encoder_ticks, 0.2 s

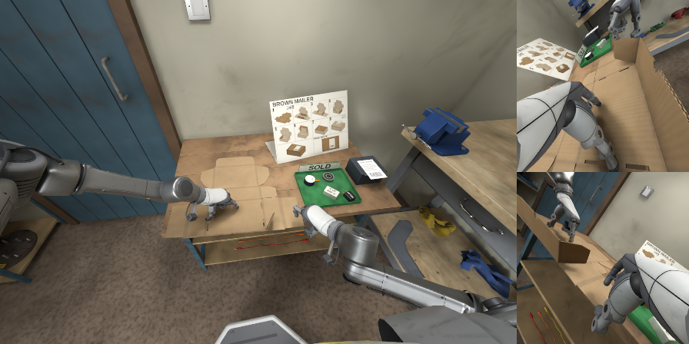R joints -6 55 -44 124 -22 -31 64, 460 -228 33, 37 17 -91, 84 36 41, 26, tips 15 21 122, 17 80 123, 7 47 80, -11 44 71. L joints 77 44 -117 89 -47 5 128, 562 54 13, 2 -3 -100, -35 94 -3, 74, tips 9 12 130, 16 -109 135, 7 -47 80, -11 -44 72. Torso joints 672. Base. Head -9 46. Camera 130 -15 672, 69 -11 -72, -16 -99 0
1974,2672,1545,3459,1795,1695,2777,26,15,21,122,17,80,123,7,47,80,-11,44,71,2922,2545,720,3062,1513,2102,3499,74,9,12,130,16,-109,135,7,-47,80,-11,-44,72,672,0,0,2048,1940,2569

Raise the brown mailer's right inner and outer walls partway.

1971,2669,1549,3450,1772,1706,2792,26,15,21,122,17,80,123,7,47,80,-11,44,71,2922,2532,706,3047,1514,2113,3501,59,9,12,131,19,-95,138,7,-47,80,-11,-44,72,670,0,0,2048,1940,2569
